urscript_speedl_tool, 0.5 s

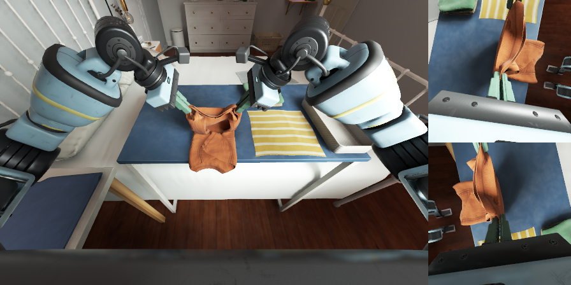R 78 273 354, -42 87 26, 1 -28 96, 4. L -83 273 350, 42 87 25, 0 28 -96, 4. Base. Head 0 52. Camera 1229, 0 78 62, 100 0 0

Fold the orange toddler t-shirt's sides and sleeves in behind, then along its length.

speedl(in_tool([0.001, -0.046, 0.013, -0.15, 0.00, -0.05]), a=5) # right
rq_move(243) # right
speedl(in_tool([0.000, 0.046, 0.013, 0.15, 0.00, 0.07]), a=5) # left
rq_move(245) # left
set_base([0.000, 0.000, 0.000])
set_head([0.00, 0.00])
